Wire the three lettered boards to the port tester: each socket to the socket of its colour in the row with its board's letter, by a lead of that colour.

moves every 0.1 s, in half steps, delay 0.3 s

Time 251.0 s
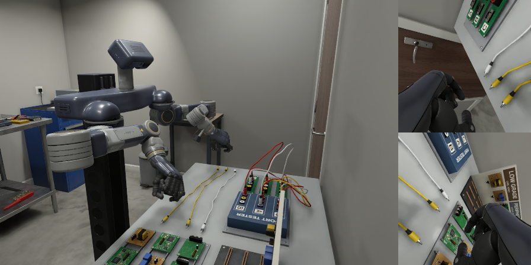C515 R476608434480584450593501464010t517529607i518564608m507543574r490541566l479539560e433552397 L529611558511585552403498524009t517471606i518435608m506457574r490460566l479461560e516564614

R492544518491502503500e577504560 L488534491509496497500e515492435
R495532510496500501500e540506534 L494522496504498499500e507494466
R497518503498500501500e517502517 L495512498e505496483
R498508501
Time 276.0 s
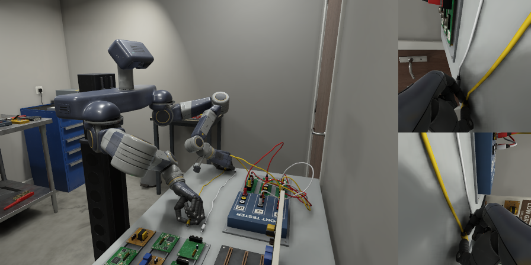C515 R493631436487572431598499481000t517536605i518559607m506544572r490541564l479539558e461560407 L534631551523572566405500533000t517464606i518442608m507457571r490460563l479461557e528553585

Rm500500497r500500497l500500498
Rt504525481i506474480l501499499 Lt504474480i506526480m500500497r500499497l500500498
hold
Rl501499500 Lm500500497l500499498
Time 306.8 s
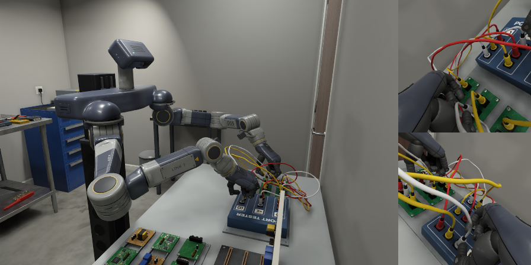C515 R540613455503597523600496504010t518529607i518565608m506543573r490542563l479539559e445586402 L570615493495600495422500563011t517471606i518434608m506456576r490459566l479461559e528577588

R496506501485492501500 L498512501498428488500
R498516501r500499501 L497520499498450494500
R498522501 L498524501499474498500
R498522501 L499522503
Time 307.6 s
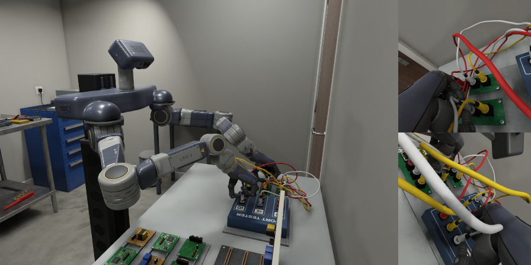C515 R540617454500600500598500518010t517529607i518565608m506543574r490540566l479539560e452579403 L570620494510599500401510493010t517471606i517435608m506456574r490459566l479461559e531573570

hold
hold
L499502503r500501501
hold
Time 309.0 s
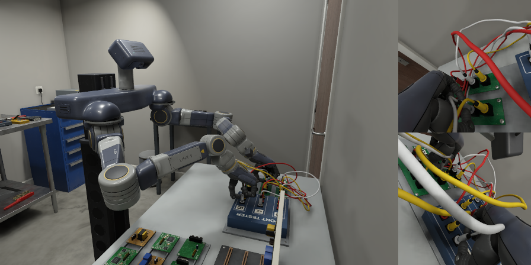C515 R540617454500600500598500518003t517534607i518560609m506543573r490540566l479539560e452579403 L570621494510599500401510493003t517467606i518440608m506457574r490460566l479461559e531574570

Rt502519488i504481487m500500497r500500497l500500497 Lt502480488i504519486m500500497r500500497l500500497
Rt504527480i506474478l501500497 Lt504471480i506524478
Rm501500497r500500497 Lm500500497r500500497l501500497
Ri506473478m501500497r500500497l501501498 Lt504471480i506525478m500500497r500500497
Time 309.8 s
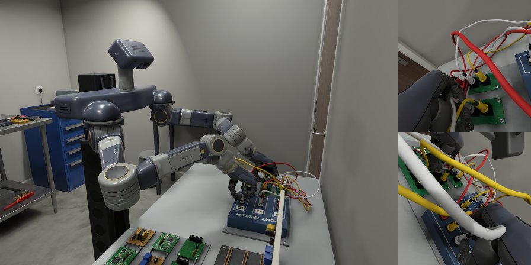C515 R540617454500600500598500518000t517537606i519558609m507543570r490540562l479540556e452579403 L570621493510600500401510493000t517466606i519445609m506457570r490460562l479461556e531574570

L501502502499536498500
Rt505526479m500501498l500501498 L501502502499538498500m500500497r500499498l500499498
L503502501500538500500
Rm500501498r499501499 L503500501500536500500m500499498r499499499l500499499
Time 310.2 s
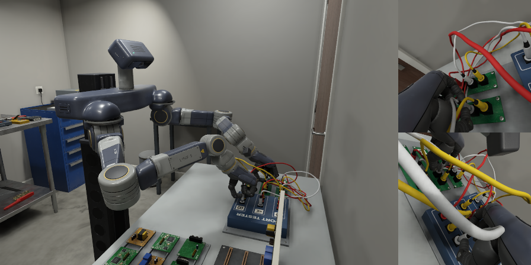C515 R540617454500600500598500518000t517537606i518558609m507543566r490540559l479540553e452579403 L570621493510600499401510503000t517465607i519444609m506457567r490460559l479460553e531572574

L501500502500522500500
L501500502499508498500
Rr500502499l500501499 Lm500499499r500499499l500499500
hold
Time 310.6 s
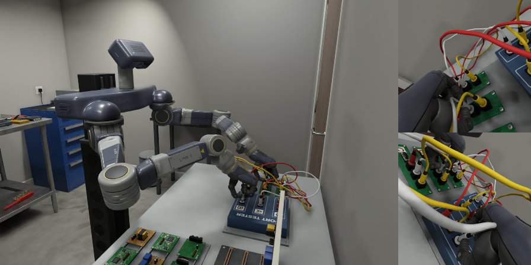C515 R540617454500600500598500518000t517537606i518558609m507544563r490541557l478541552e452579403 L570621493509600497405510530000t517465607i518444609m506456564r490459557l478459551e529574582

L501502502500500500500
R498504501 L501506502
R498510501 L501512502
R498516501e498504501 L501518502e500504500
R497522499e498504501 L501524504e500504500
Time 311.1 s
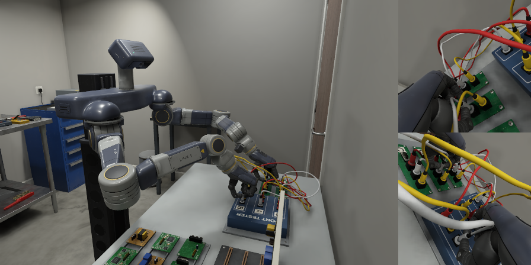C515 R540617454500600500598500518000t517537606i518558609m507545562r490543556l478542551e452579403 L570621493509599496406510533001t517465607i518444609m506455563r490458556l478458551e529574583

R498526501 L501528502
R498528501t504525482i507470476 L501528502
R501528502
L501526502
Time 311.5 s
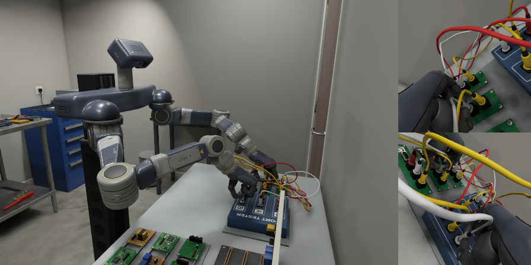C515 R540618454501600500598499518000t517538605i518559609m507545562r490543556l478542551e451579403 L570622493510599496406511534000t517465607i518444609m506455563r490457556l478458551e529574583

hold
L501526502
hold
hold
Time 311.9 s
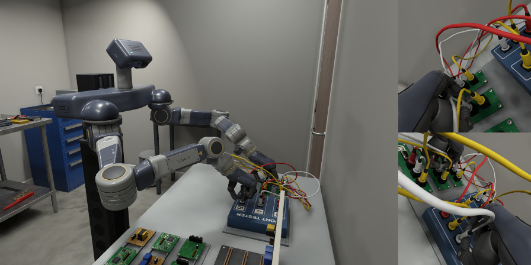C515 R540618454502600500598498518000t518539603i518560609m507545562r490543556l478542551e451580403 L570622493511599496406511534000t517464606i518443608m506455563r490457556l478458551e529574583

hold
R501528502 L501520502
R501532502 L501512502
R499536503 L503506501
R499532504 L503500501
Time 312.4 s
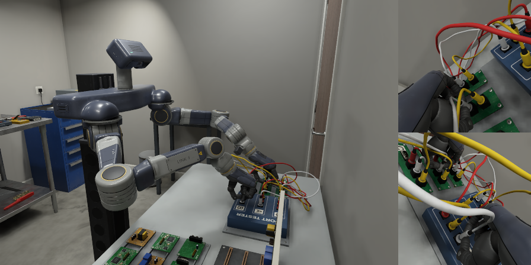C515 R540618454502600500598498518000t518539603i518560609m507545562r490543556l478542551e451580403 L570622493511599496406511534000t517464606i518443608m506455563r490457556l478458551e529574583

Rt505520487i506474481
L501500502
hold
hold
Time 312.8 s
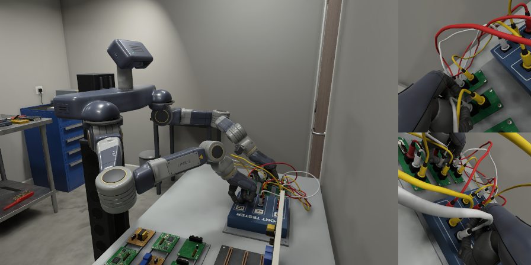C515 R540621452501600500598499518000t517542601i519554606m507545562r490543556l478542551e450581403 L570622493509600497406510534000t517464606i518444609m506455562r490457556l478458551e529574583

hold
hold
R496508508t502516491i504481487 Lt505472479i507528477
R498502501t501506497i502493496 Lt503479486i505521484m500501503r500501502l500501501
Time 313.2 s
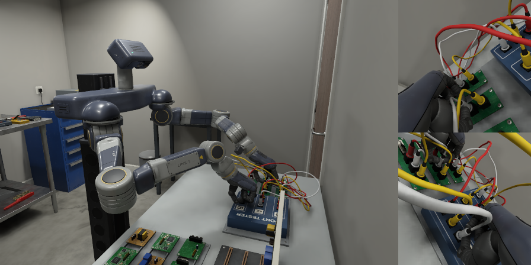C515 R540621452501600500598499517000t518542602i519553606m507545562r490543556l478542551e450581403 L570622493509600497406510534000t517464606i518444609m506455562r490457556l478458551e529574583

R498500501t500499500i500500499 Lt501493495i501505494m500502507r500502506l501501503
Rt499497500i499502499 Lt500506499i499492498m500501506r500503507l501502507
Rt499496501i499502499 Lt500508500i499490499m500500504r500501509l501502506
R497498503t499495502i499503500 L501500504t500508501i499490500m500500502r500500508
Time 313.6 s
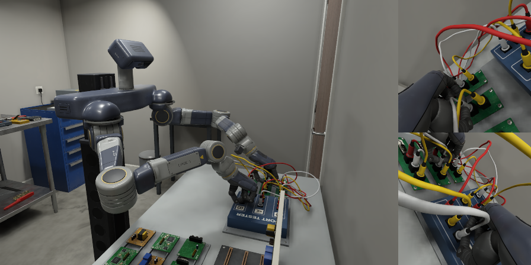C515 R540621452500600500598500518000t520541602i521554607m507545562r490543556l478542551e450581403 L570622493509600497406510534000t517465607i518444609m506456564r490458556l478459552e529574583

R497490503t498487503i498510501m500499505r500498504l500498504 L501494504t500506501i499496500m500500502l500500502
R496478501t498485503i498511501m500498507r500499504l500499503 L499484504t500505501m500500505r500498506l500500502
R496462499t498483504i499507501m500498507r500498507l501498505 L500468506i500501501r500499505
R495450493t500496502i500501500m500500506r500500504l501499503e501472496 L499450509r500499503e505472507
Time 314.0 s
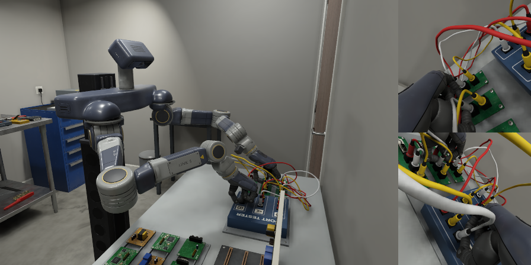C515 R540621452500600500598500518000t519540602i519558607m507545563r490543556l478542551e450581403 L570621493510599497406511533011t517471606i517434607m506457570r490461563l479461558e529574583

R487432477t500502501i500499500m500501505r500500503e492462490 L503430526r500500499e499462520
R478420461500502500500r500500502l500500502e477460485 L506420545501502502500t500498500e492460537
R462422452500506500500r500500502e464466483 L494422566501506502500t500497500r500500498
R447432447500512500500l500500502e448472480 L480432581501508504500
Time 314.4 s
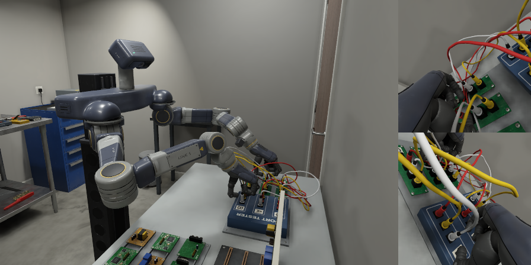C515 R539612451500600500598500518015t517525607i517566607m507543572r490541563l479539556e450577402 L571613495510599496406510533015t517475607i517434608m506457574r490460569l479461560e529570584

R436446453500514500500r500500501e440478481 L464446589501508504500
R431456463501514502500r500499501l501500502e441484485 L452456590502510506500
R429466475501516502500e440488488 L442464587502512506500
R426474484501516502500e442490491 L434474583502512506500
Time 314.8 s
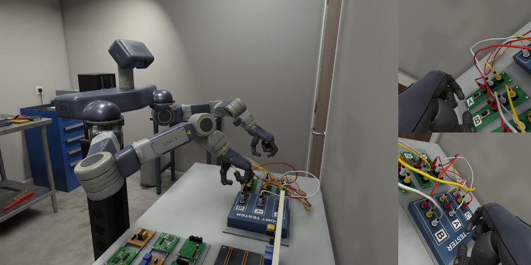C515 R530597440501600499599499512011t517528606i517566607m507543574r490541565l478539558e441569398 L569597510508600496408509537012t518473607i517434608m506456574r490460567l479461560e526562596

R427480492501516502500e445492494 L429478581502510506500
R428484496501516502500e446488496 L427482580502510506500
R432486501501514502500 L431484574502510506500
R439488503501512502500 L438488565502510506500
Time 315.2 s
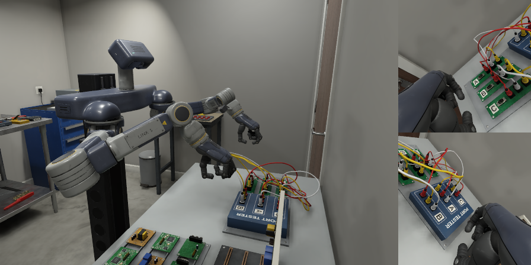C515 R514590434500600500600500500011t517528606i517566607m507543574r490540566l479539560e427566395 L556590529504600497411505545012t518472607i517434608m506456574r490460567l479461560e515561615

R456492501501510502500 L451492547502508506500
R470496500500508500500 L467496531
R485498501 L484498514
hold
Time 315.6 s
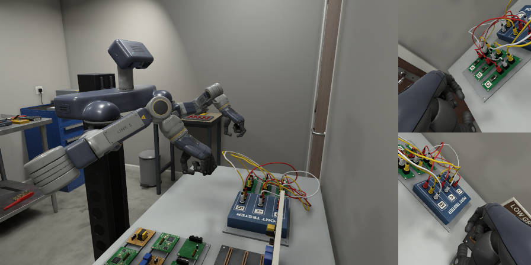C515 R500587435499600501599501489011t517528606i517566607m507543574r490540566l479539560e414565395 L540587545501600499414502552012t518472607i517434608m506456574r490460567l479461560e499565630

R498500501 L498500501
hold
hold
R511506502500496500500
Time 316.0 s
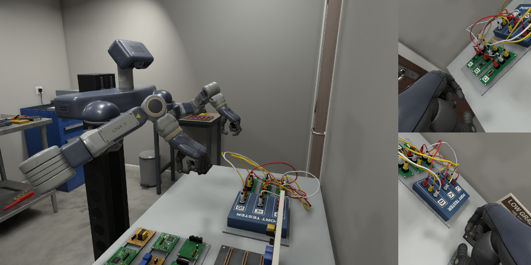C515 R498586434499600501599501487011t517528606i517566607m507543574r490540566l479539560e413565395 L538587547500600499415501552012t518472607i517434608m506456574r490460567l479461560e497566631

R529514504500492500500t500503499i500497499l500500499
R551522505500486500500t501500500i500500501l500499500
R568532507498480501500t501503499i501497499m500500499l500500499e557514499
R582540511499478498500t500500501i500500501m500500501l500500501e565518502
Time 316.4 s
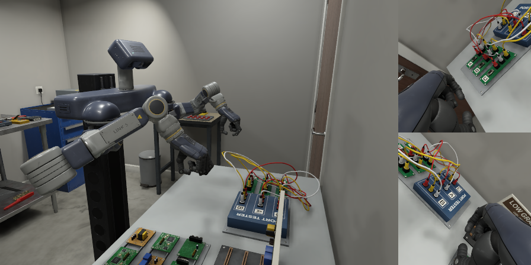C515 R500588435499600501599501489011t517528606i517565607m507543574r490540566l479539560e414565395 L538587547500600499415500552012t518472607i517434608m506456574r490460567l479461560e497566631

R588544515499476498500m500500501l500501500e570520507 L498498501500502500500
R590548519499476498500
R585552525499480498500i500501500
R574554539499486498500
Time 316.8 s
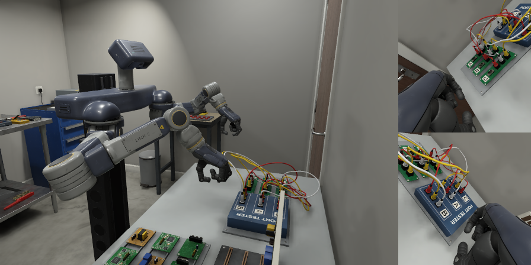C515 R516595436499600500600501504009t518530606i518564608m507543574r490540566l479539560e426568395 L539587547500600499415500552012t518472607i517434608m506456574r490460567l479461560e497566631

R559552553499492498500l500499500
R539540556499496498500e554512521
R525524551e540504515
R514510538e527502511
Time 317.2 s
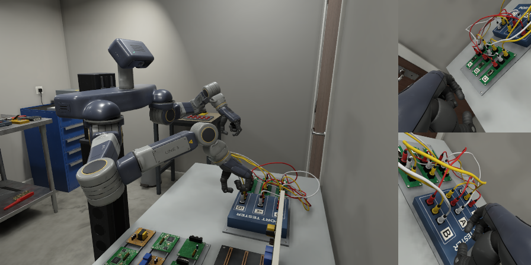C515 R534607443498600500598502517010t517530607i518565608m507543575r490540566l479540559e442574398 L539587546500600499415500553012t518472607i517434608m506456574r490460567l479461560e497565632

R507504525e520502510
R503502514e510502505
Re505500502
hold
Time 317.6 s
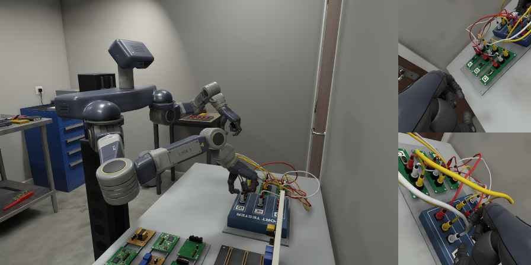C515 R539612453499600499598501518010t517529607i518565608m507543575r490540566l478539560e451575402 L538587547500600499415500553012t518472607i517434608m506456574r490460567l479461560e497566632

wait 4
R497500499
hold
hold
hold
R497504499501500497500t500505500i500495500
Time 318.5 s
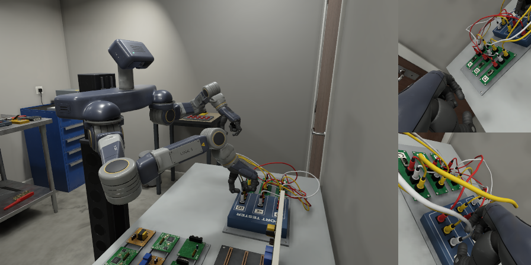C515 R540612454499600500598501518010t517529607i518565608m507543575r490540566l478539560e452575403 L539587547500600499415500553012t518472607i517434608m506456574r490460567l479461560e497566632

R496508499
R496506501i500495500
Ri501494500
hold
Rt500502500i501494500
